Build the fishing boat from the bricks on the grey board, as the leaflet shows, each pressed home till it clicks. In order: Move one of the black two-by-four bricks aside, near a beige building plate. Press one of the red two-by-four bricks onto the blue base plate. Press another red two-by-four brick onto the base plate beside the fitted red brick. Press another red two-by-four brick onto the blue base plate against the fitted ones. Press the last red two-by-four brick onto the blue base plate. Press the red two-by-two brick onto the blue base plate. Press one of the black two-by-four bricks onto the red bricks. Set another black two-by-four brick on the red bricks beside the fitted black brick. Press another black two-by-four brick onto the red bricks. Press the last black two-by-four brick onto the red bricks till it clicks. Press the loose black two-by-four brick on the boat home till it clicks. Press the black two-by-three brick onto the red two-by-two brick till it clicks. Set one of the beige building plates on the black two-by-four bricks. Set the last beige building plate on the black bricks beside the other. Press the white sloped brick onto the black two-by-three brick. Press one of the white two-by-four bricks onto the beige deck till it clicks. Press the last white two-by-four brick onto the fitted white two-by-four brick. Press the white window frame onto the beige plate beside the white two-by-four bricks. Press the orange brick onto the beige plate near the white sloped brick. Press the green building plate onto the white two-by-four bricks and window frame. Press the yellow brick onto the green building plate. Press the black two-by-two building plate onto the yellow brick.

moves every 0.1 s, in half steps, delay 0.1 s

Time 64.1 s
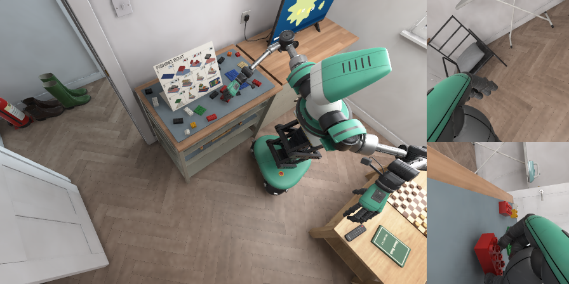C562 R532756469437578503477485404019t512521624i515565625m507544565r490542558l479541553e627693542 L655697286500600500556500583096t515512623i521394624m504394625r487393622l472396602e739685335

R502514500
hold
R500506500t502504500i501495499
Rt501501500i500498500
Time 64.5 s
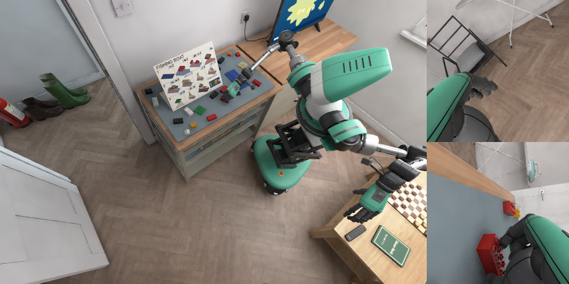C562 R532757469437578503477485404019t510521624i515566626m507544565r490542558l479541553e627693542 L655697286500600500556500583096t515512623i521394624m504394625r487393622l472396602e739685335

Rt501499500i500501500
Rt501498500i500501500
Rt501497500i500502499
Rt501496501i500502500
Rt502492501i500507500m500500501r500500501l500500501
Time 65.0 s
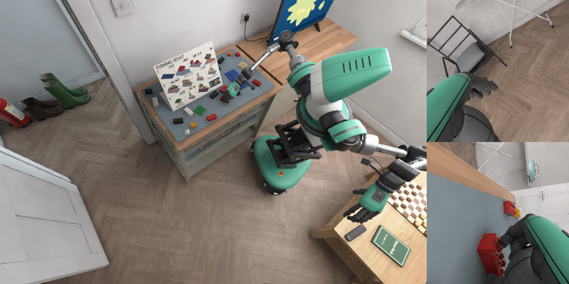C562 R532757469437578503477485404021t510520623i515568625m507545565r490542558l479541553e627693542 L655697286500600500556500583096t515512623i521394624m504394625r487393622l472396602e739685335

Rt505489501i500510500m500499505r500498503l500498503
Rt506487501m499500506r500497504l501498503
Rt508487501m499500506l501498503
Rt509486501r500500502l500500502
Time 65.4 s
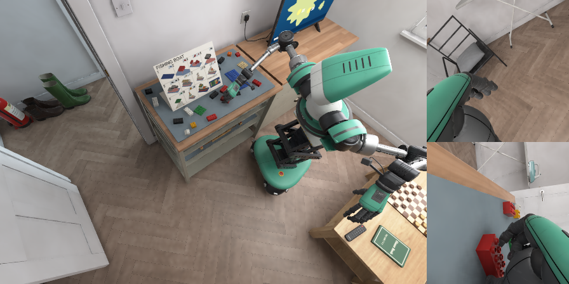C562 R532757468437578503477485404029t511517624i515578625m506544572r490539562l479538556e627693542 L655697286500600500556500583096t515512623i521394624m504394625r487393622l472396602e740685335

Rt509486500m500499502r500500502l500500502
Rt510486500r500500502
R501504504500502498500t510487500m500500501r500500502l501500502
R501498504t511487500
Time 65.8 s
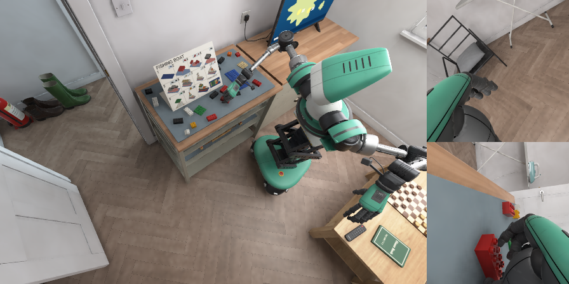C562 R532756468437577503477485404033t512513624i515578625m506543574r490539564l479538558e627693542 L655697286500600500556500583096t515512623i521394624m504394625r487393622l472396602e739685335

R501480504r500501501l500501501
R501460504t509491500r500501501
R500428502t501500500
R500412500t494509501
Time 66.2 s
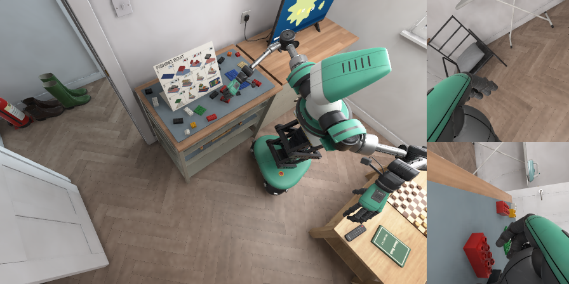C562 R532748469437578503476485404044t522502624i515578625m506544574r490540566l479539559e629691542 L654697287500600500556500583096t515512623i521394624m504394625r487393622l472396602e739685335

R502438498t493512500
Rt495510500
R498498500
hold
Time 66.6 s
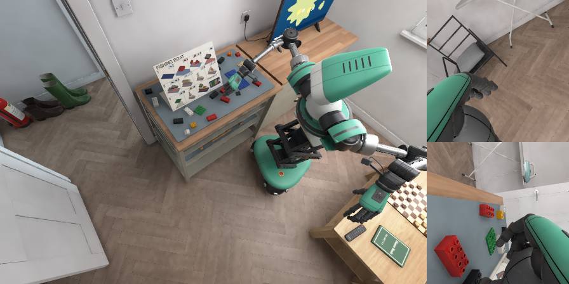C562 R532740469438578504476486404032t515514624i515578625m506544574r490540566l479539559e631689542 L655697286500600500556500583096t515512623i521394624m504394625r487393622l472396602e739685335

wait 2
Rt500498501i501504501m500500504
Rt500489502i503512502m499505523
Rt500480500i505522500m499528544
Rt500478498i504520498m500552543
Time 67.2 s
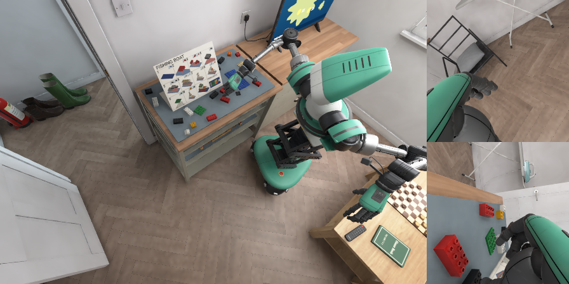C562 R532740469437578503476485404044t515507626i517587627m505545590r490540566l479539559e631689542 L655697286500600500556500583096t515512623i521394624m504394625r487393622l472396602e739685335

Rt500484497i502514497m501551525
Ri504507498m501536506
hold
Ri503501500
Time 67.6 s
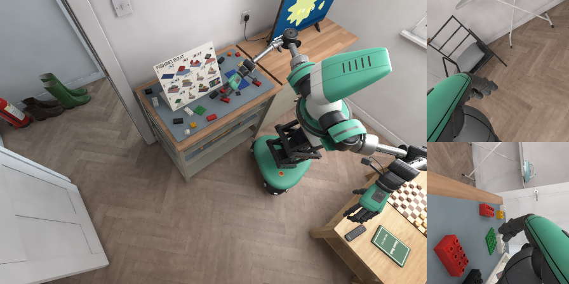C562 R532740469437578503477485404096t515488623i522606624m506602626r490540566l479539559e631689542 L655697286500600500556500583096t515512623i521394624m504394625r487393622l472396602e739685335

Rm500502500
Rt500505501i500496501m500498500
R507498503501490494500t500510501i500490501m500492500e502512502
R515494505501474485500t500509501i500493501m500489500
